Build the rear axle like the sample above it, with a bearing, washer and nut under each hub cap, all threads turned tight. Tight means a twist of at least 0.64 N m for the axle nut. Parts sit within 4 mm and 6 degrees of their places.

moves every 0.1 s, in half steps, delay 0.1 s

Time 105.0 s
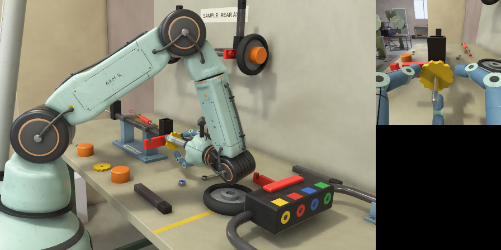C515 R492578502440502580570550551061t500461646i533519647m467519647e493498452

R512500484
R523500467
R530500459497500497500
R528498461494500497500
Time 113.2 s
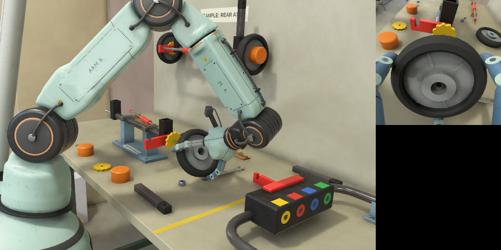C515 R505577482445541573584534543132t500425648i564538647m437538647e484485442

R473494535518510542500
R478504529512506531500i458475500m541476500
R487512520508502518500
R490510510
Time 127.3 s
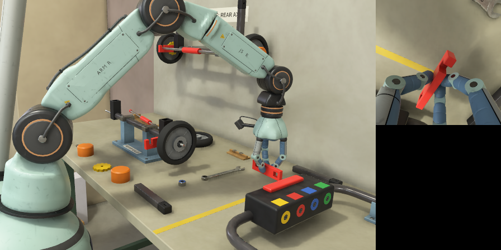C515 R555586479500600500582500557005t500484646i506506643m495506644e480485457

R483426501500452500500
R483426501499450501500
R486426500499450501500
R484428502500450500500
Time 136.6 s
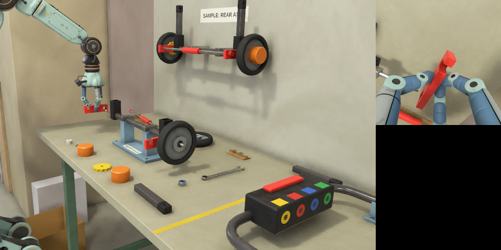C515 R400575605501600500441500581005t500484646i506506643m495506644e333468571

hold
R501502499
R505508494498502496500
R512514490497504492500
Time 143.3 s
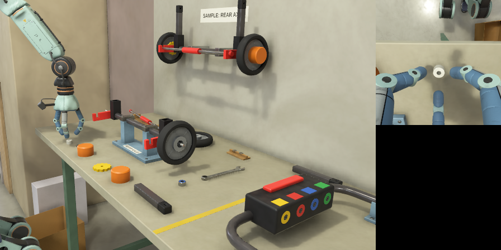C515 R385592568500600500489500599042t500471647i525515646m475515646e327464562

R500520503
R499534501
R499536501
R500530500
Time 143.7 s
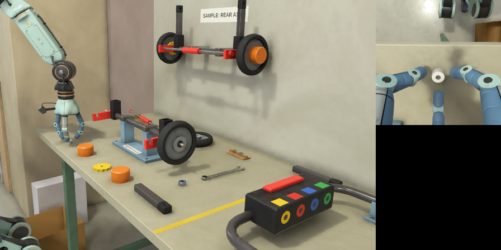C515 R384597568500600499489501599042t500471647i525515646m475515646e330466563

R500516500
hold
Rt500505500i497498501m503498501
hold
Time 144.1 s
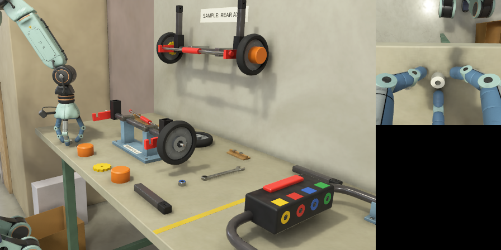C515 R384600569500600499489500599042t500471647i525514646m475515646e333467564

Rt500505500
Rt500505500i495497500m505497500
Rt500505500i495497500m505497500
Rt500505500i495497500m505497500
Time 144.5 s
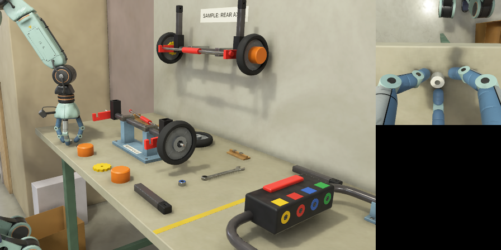C515 R384599569500600500488500599032t500478647i522513647m479512647e333467563

Rt500505500i495497500m505497500
Rt500505500i495497500m505497500
Rt500505500i495497500m505497500
Rt500505500i495497500m505497500
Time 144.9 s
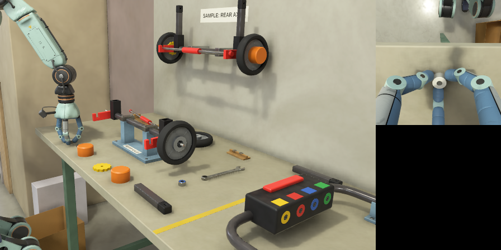C515 R385599569500600500488500599020t500484647i517510647m484509647e333467563

Rt500501499i498499499m502499499
Rt500507496i491495495m509495495
Rt500512493i484491490m517490490
Rt500516491i479488487m521488487
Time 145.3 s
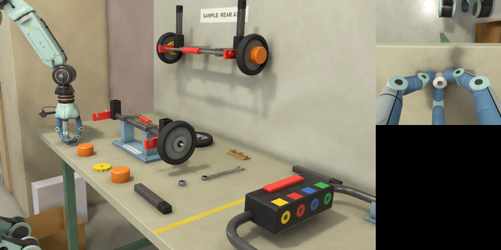C515 R385599569500600500488500599016t500486646i515509647m486508647e333467563

Rt500515492
hold
Ri480488488m519490488
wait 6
Ri481488488m520491488
hold
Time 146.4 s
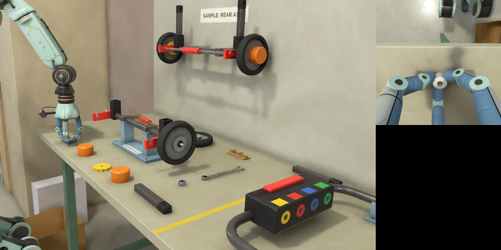C515 R384600569500600500489500599015t500487646i515509646m486507646e333467564

hold
R500478500
R502454504
R503452514493490493500
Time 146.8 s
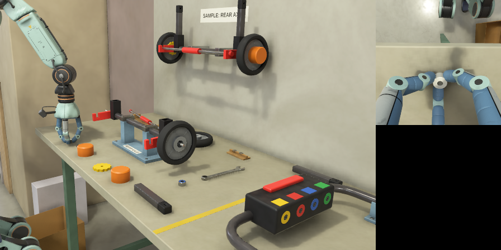C515 R384598569500600500489500599015t500487646i515508646m487508646e332466563

R505464527481476488500
R508474538473468485500
R511478543468466484500
R510480545465466484500
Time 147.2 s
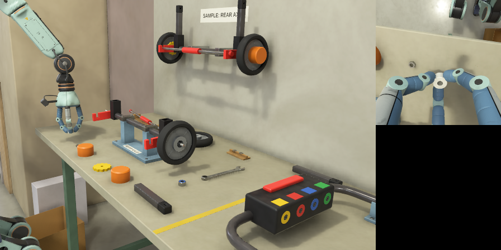C515 R386589573509599487474514595015t500487646i515508646m487508646e324464564

R510478545464464486500
R512480546461464489500
R513482545460466490500
R516482545459468492500
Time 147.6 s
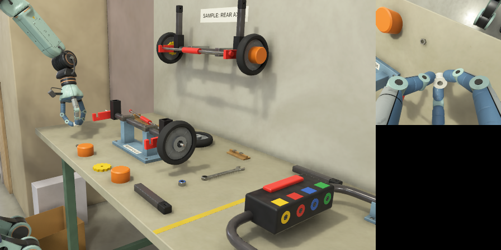C515 R388584583525591466453542578015t500487646i515508646m487508646e324465569

R516482545457468493500
R516486545456470497500
R514488543456474497500
R517488543455474499500
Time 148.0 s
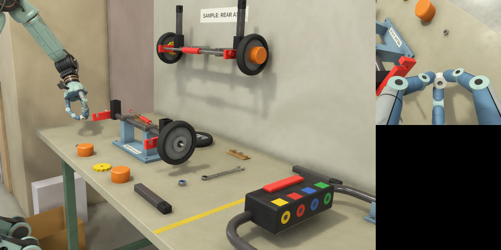C515 R393580593541572444439567543015t500487646i515508646m487508646e331472583

R519488545452476502500
R520490543452478502500i479488488
R521492542451480503500
R521492542449484505500
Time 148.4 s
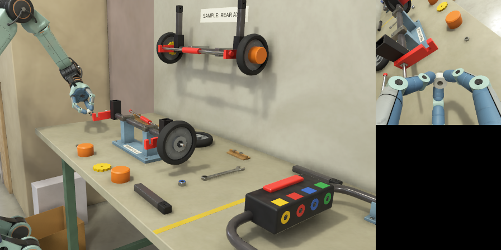C515 R397576601550553432434575510015t500487646i515508646m487508646e335479594

R521492542449486505500
R523492540449486505500
R524494539448488506500
R524504530448492506500
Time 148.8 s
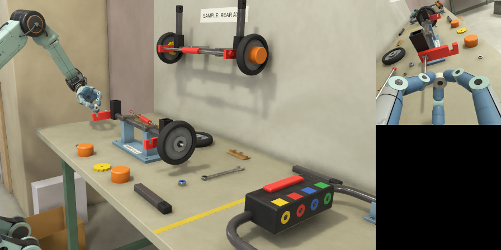C515 R402574610557527422432569474015t500487646i515508646m487508646e339492607

R523518516451496506500
R521528501465498506500
R515530492482498502500
R508520494492498500500
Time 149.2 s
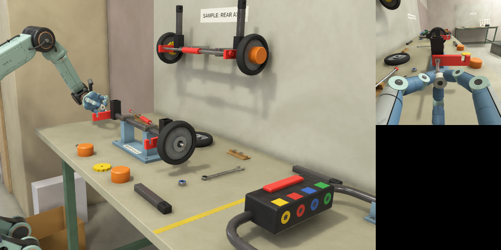C515 R407576614559503419430552451015t500487646i515508646m487508646e344507616

R503506497
hold
hold
R505498494501502501500t501514493i479488486m520492488
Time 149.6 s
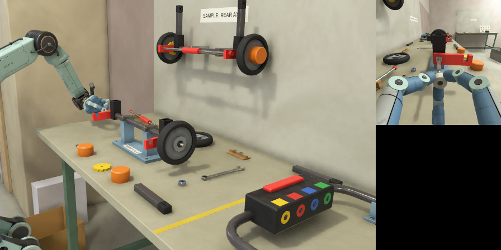C515 R408578613560500420431550448015t500487646i515508646m487508646e346510617

R512496490501504501500
R512496487
R510498490501500501500
R507500490
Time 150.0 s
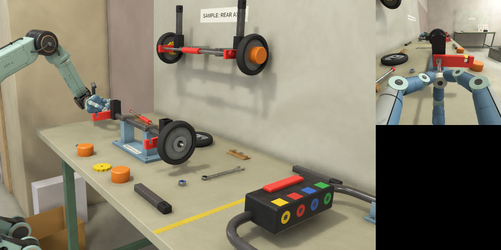C515 R410578611558500419429550450015t500487646i515508646m487508646e347509616

R507500490
hold
hold
hold
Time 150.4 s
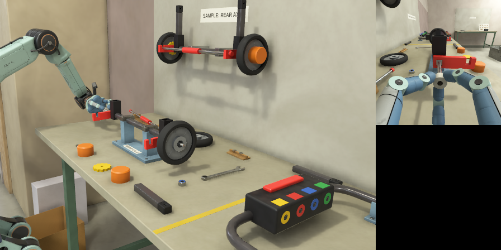C515 R411578610558501419429550450015t500487646i515508646m487508646e347508615

R511500483
R523500467
R530500459
R528498461
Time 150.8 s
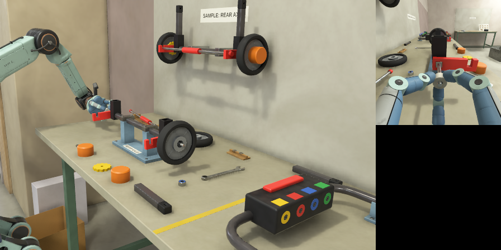C515 R414578606558501419429550450015t500487646i515508646m487508646e349508613

R526498464
R523498467
R518498475
R512498484
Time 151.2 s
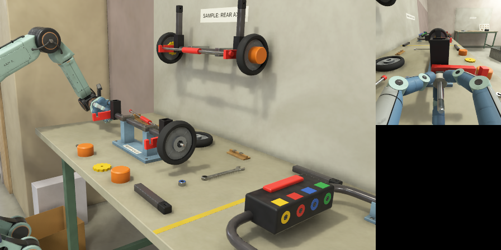C515 R419578598558501419429550450015t500487646i515508646m486508646e352506609

R505498491
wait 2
R501500499t500507497i489494495m511495495
R500500500t500499500i499500500m501500500
Rt500498500i502501500m498501500
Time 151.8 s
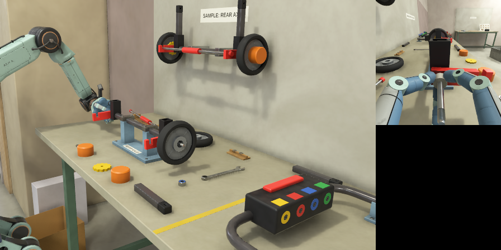C515 R421578597558501419429550450015t500487646i515509646m486508646e353506608

Rt500496500i503502500m497502500
Rt500492500i506503500m494503500
R500500500t500490500i507504500m494504500
Rt500494500i507504500m496502500
R497500503i506503501
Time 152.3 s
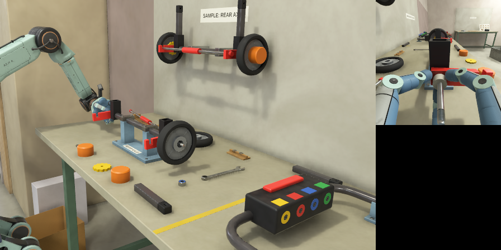C515 R421578597558501419429550450028t500479646i519511646m481511646e353506608

R485500519t500500501i502501501
R474500536i498499500
R466500548i497498500
R464500548i497498500
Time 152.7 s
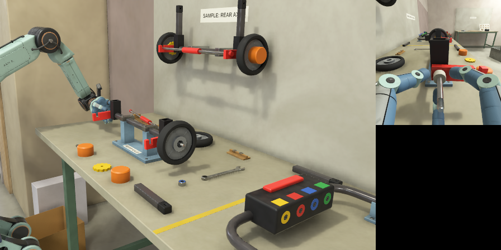C515 R417578602558501419429550450034t500476647i523513646m479512646e350507612

R466500545
R472500539
R485500522
hold
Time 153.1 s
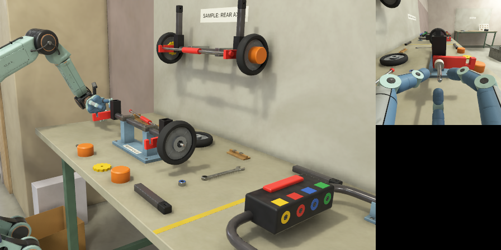C515 R410578611559501419429550450032t500476647i521512647m479512646e347508615

R500500500
hold
R497498500501500499500t500494500i505503500m495503500
R480488501513502495500t500482500i515509500m485509500
